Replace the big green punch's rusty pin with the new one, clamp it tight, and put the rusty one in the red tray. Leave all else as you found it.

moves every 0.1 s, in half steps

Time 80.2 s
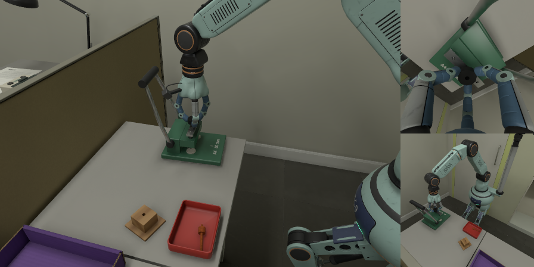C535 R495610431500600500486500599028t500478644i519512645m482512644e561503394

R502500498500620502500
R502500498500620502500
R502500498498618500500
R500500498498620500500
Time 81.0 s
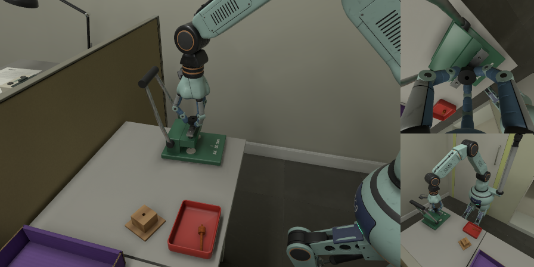C535 R495610431500600500599500485028t500477645i519511645m483511644e561503394

R500500500500556500500t500501500i500500501m501500500
R500500500500496500500t500498500i502501500m499501500
R500500500500432500500t500497500i503502500m497502500
R500500500500392500500
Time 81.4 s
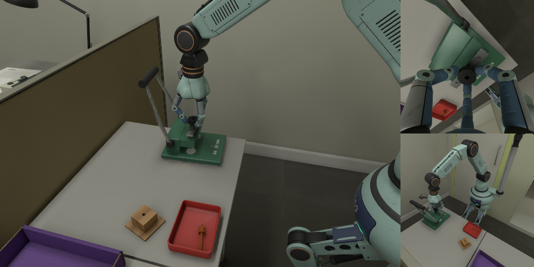C535 R495610431500600500600500503035t500474645i522513645m480513645e561503394

R500500502500380500500
R500500502500380500500
R500500500500380500500t500499501i502501501m496502501
R500500500500378500500t500497501i503502501m495502501
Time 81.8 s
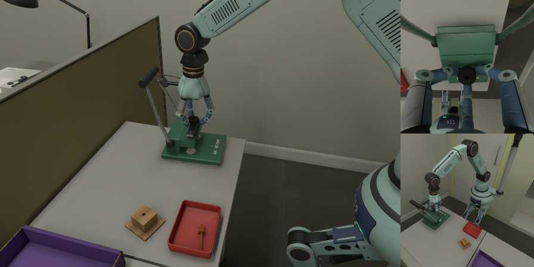C535 R495610431499600500560500580038t500472645i524514646m477514645e561503394

R500500500500380498500t500497501i503502501
R500500500502380498500m497501501
R500500500500380500500
R500500500500380500500t500499501
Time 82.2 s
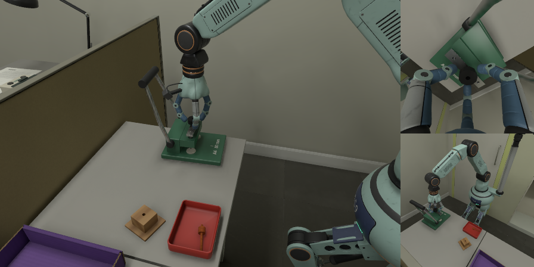C535 R496610431500600500475500597044t500470646i526515646m474515646e561503394

R500500500500380500500i501501500
R500500500500378500500
R500500500500380498500
R500500500502380498500
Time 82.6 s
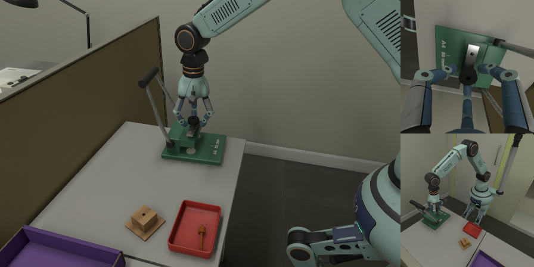C535 R496610431500600500414500550045t500469647i527516646m474515646e561503394

R500500500502380500500
R500500500500382500500
R500500500500382498500
R500500500500378498500
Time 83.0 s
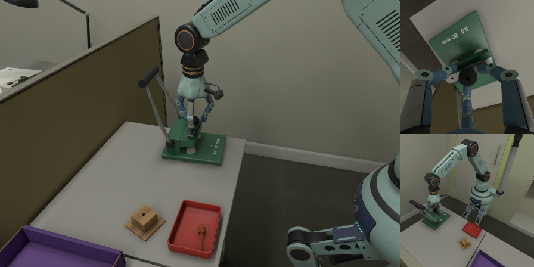C535 R496610431500600500411500454046t500469647i527516646m474515646e561503394

R500500500500380500500
R500500500500380500500
R500500500502380500500
R500500500502380500500
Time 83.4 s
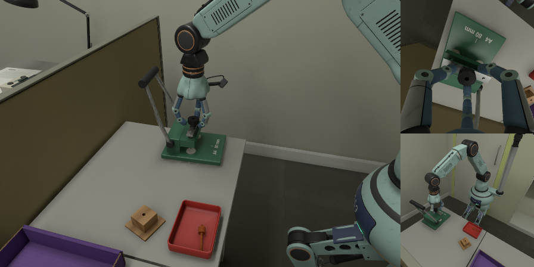C535 R496610431500600500470500404046t500469647i527516646m474515646e561503394

R500500500500382500500
R500500500500380498500t500506499i491494500m508495500
R500500500502380498500
R500500500500406500500t500505500i496498500m504497500
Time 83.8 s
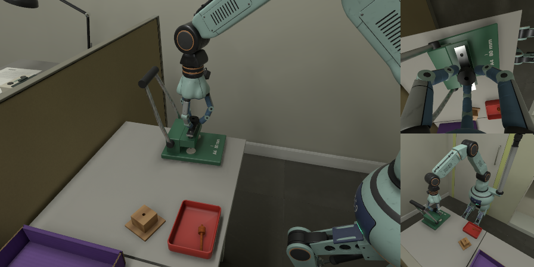C535 R495610431500600500563500422033t500474646i520512647m479512647e561503394

R500500500500456500500t500504500i497498500
Rt500506498i492494496m509496496
Rt500518491i476485485m526487485
R500500500500500500500t500525487i469481478m534482478
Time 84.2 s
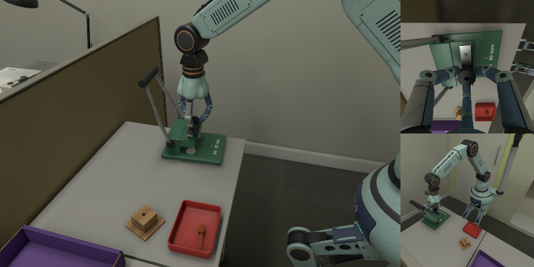C535 R495610431500600500571500430030t500476646i519511646m480511646e561503394

Rt500524487i469482478m533483478
Rt500524487i468482478m533483478
Ri468482477m534483477
Rt500525486i467481476m534483476
R500496500i466481475m535482475
Rt500526485i466480474m536482474
Rt500527485i465480473m537482473
Rt500530482i462479468m540480468
Rt500531481i460478466m541479466
R502496500500508500500
R502496500500548502500
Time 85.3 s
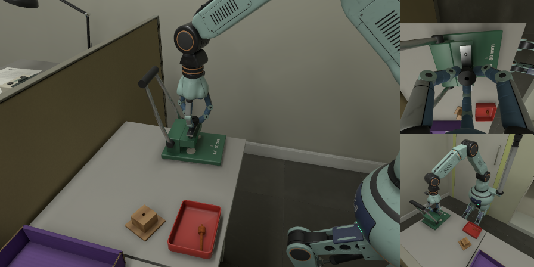C535 R495610431500600500570500428028t500478645i519510645m481510646e561503394

R502496500500594502500
R502496500500614500500
R502496500500620500500
R502496500500620502500
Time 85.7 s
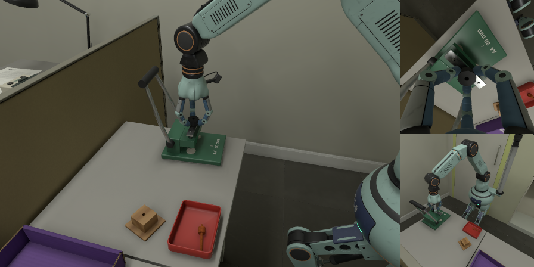C535 R495610431500600500499500400028t500478645i519510645m481511646e561503394

R502496500500620502500
R502496500498618500500
R502496500498618500500
R502496502500620500500
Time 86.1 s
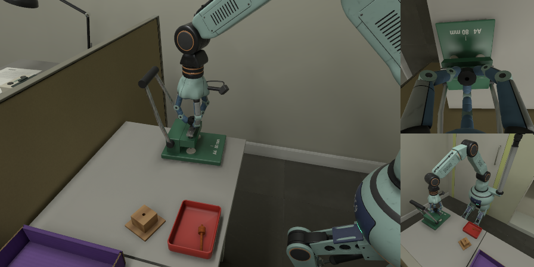C535 R495610431500600500423499437028t500478645i519510645m481511646e561503394

R502496500500620500500
R502496500500620500500i459479466
R502496500500620500500
R502496500500620500500
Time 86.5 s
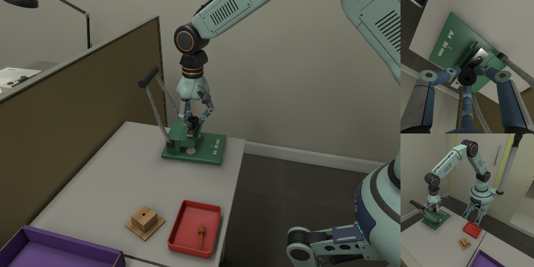C535 R495610431500600500402500521028t500478645i519511645m481511646e561503394

R504496499500620502500
R504496499500618502500
R504496499498620500500
R502496500498620500500
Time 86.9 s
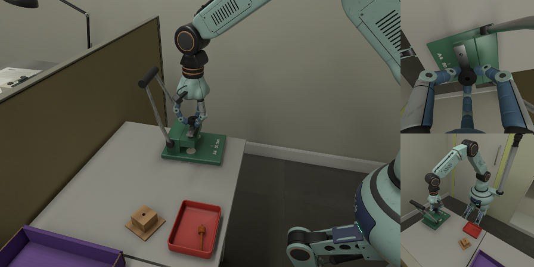C535 R495610431499600500455500589028t500479645i519511646m481511646e561503394

R502496500500618500500
R504496499500620500500i458480465m541479466
R504496499498620500500
R504496499498620500500
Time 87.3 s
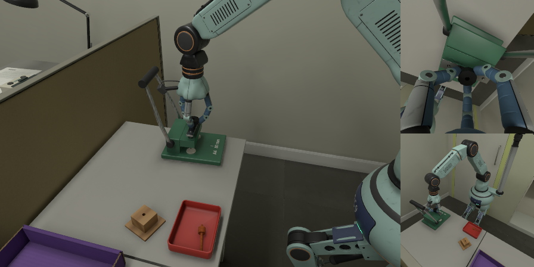C535 R495610431500600500541500591028t500478645i519511646m481511646e561503394

R504496499500618500500
R502496500500620500500
R502496500500618502500
R504496499500618502500
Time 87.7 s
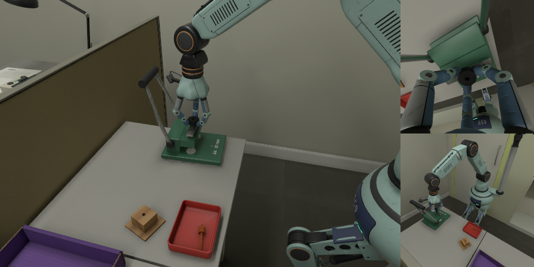C535 R495610431500600500597500526028t500478645i519511646m481511646e561503394

R502496500498612500500t500523488i466483477m534483477
R502496500498576500500t500509496i487493494m513494494
R502496500500528500500t500499500i501499500m499500500
R502496500502462500500t500497500i503501500m498502500
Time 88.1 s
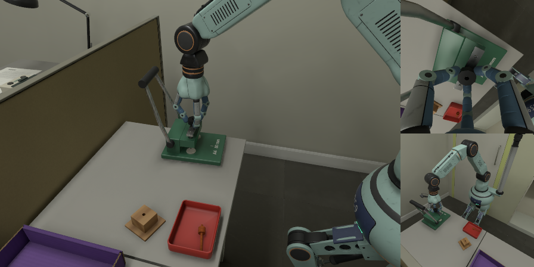C535 R495610431500600500596500472030t500477645i519512646m481511646e561503394

R502498500500408500500t500496500i504503500m496503500
R502500500500384500500t500494500i506504500m495504500
R500500500500380500500t500493500i505503500m495503500
R500500498500378500500t500497501
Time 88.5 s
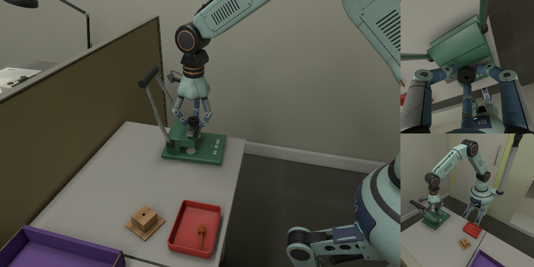C535 R496610431500600500588500547044t500469646i525515646m475515646e561503394

R500500500500380500500
R500500500502380500500
R500500500502380500500
R500500500500382498500
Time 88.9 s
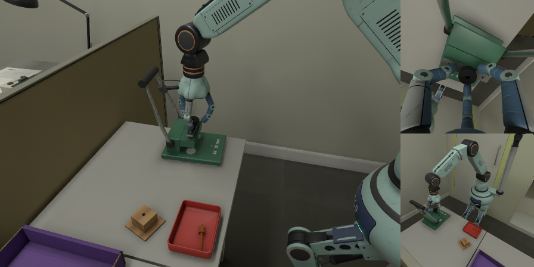C535 R496610431499600500518500598046t500469647i526516646m473516646e562503394

R500500500500382498500
R500500500500380500500
R500500500500380500500
R500500500502378498500
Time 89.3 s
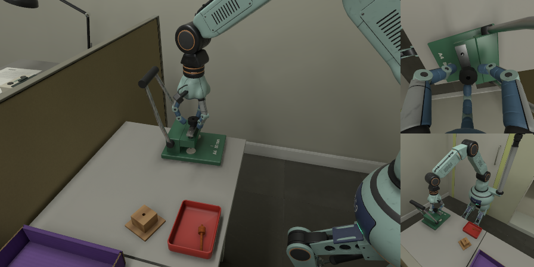C535 R496610431499600500435500576046t500469647i526516646m473516646e562503394

R500500500502380498500
R500500500500382500500
R500500500500380500500
R500500500500380500500
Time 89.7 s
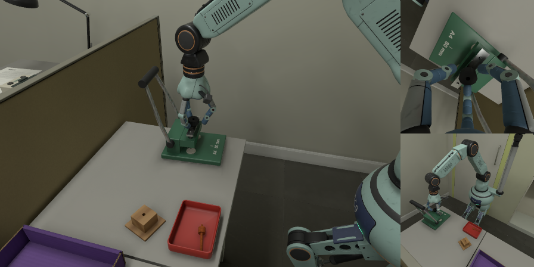C535 R496610431499600500400499497046t500469647i526516646m473516646e562503394

R500500500500380498500
R500500500502380498500
R498500500502378500500
R500500500500380500500
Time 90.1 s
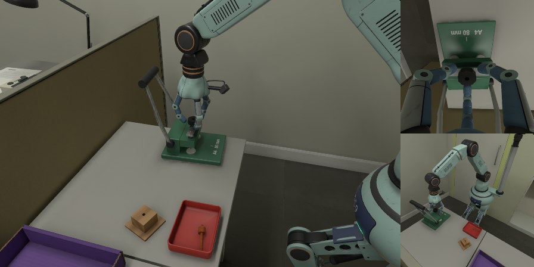C535 R495610431500600500440500420046t500469647i526516646m473516646e561503394

R500500500500380500500
R500500500502380500500
R500500500502380500500t500506500i496497500m504497500
R500500500500380498500t500504499i497498499m503498499
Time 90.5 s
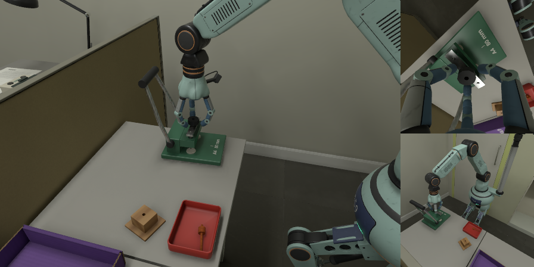C535 R496610431499600500514500401046t500469647i526516646m473516646e561503394

R500500500500388498500t500515495i482489493m518489493
R500500500500430500500t500504500i497498500m503498500
R500500500500474500500t500497501i503501502m497502502
Rt500511496i487492494m514493494
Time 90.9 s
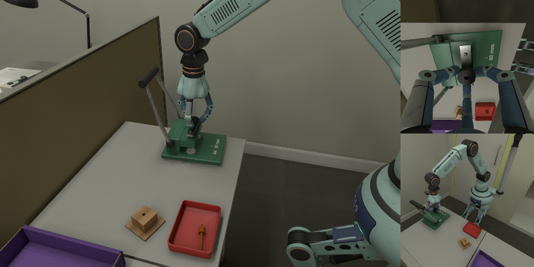C535 R496610431500600500571500429033t500475646i520512645m479512646e561503394

Rt500525487i471483481m531483480
Rt500534479i461478468m539477467
Rt500532480i462479469m538478468
R502498500500526500500m538479469
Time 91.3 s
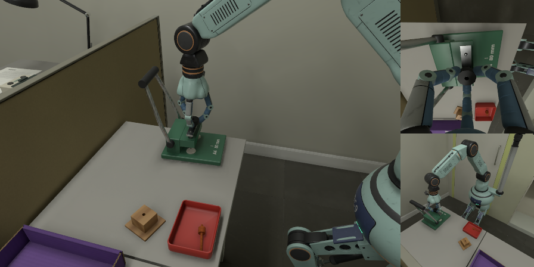C535 R495610431500600500571500430028t500478645i519510645m481511645e561503394

R502498500500574502500t500531481
R502498500500606502500
R502498500500618500500
R500498500500620500500
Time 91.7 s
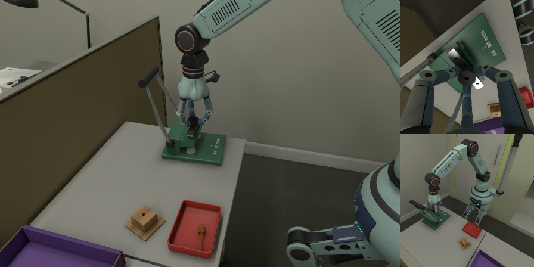C535 R495610431499600500522500402028t500478645i519510644m481511645e561503394

R502498500500620500500
R502498500500620500500
R502498500498618500500
R502498500500618502500
